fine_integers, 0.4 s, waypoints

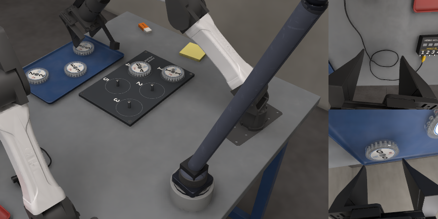R 638 -148 45, 59 16 -79, -27 96 0, 75. L 398 294 111, -3 -2 -100, 9 100 -2, 75. Camera -387 476 793, 54 -52 -66, -67 -74 4
63830,-14772,4496,-3323,24629,1168,7500,39763,29428,11052,-1388,-31061,366,7500

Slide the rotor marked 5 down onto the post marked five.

64476,-14516,4429,-3308,24356,1241,7500,39761,29420,11050,-1391,-31060,366,7500
